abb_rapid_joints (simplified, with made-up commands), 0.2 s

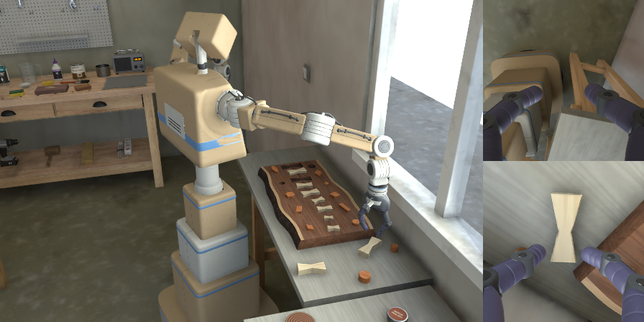R joints 98 70 -127 49 -68 21 -36, 296 -680 90, 0 0 -100, -30 95 0, 34, tips 0 -25 147, 0 25 147. L joints 119 66 -121 123 -79 7 -38, 302 397 168, 0 0 -100, 100 -4 0, 40, tips 0 29 146, 0 -28 146. Torso joints 598. Base. Camera -691 -1561 996, 43 78 -45, 87 -50 -4
T_ROB_R: MoveAbsJ [98.3,70.4,-126.9,49.1,-68.5,21.0,-35.9], v10, fine, tool0;
T_ROB_R: g_MoveTo 33.9;
T_ROB_R: Set_thumb [0.0,-25.3,146.5];
T_ROB_R: Set_index [0.0,25.2,146.9];
T_ROB_L: MoveAbsJ [118.7,65.7,-121.4,122.9,-79.5,6.6,-37.6], v10, fine, tool0;
T_ROB_L: g_MoveTo 40.0;
T_ROB_L: Set_thumb [0.0,28.5,146.1];
T_ROB_L: Set_index [0.0,-28.1,146.4];
Set_torso [598.0];
Set_base [0.0,0.0,0.0];

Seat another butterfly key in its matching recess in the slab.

T_ROB_R: MoveAbsJ [97.7,70.4,-126.7,49.2,-67.9,21.1,-35.6], v20, fine, tool0;
T_ROB_R: g_MoveTo 34.0;
T_ROB_R: Set_thumb [0.0,-26.1,146.1];
T_ROB_R: Set_index [0.0,25.5,146.5];
T_ROB_L: g_MoveTo 39.9;
T_ROB_L: Set_thumb [0.0,28.2,146.2];
T_ROB_L: Set_index [0.0,-27.6,146.7];
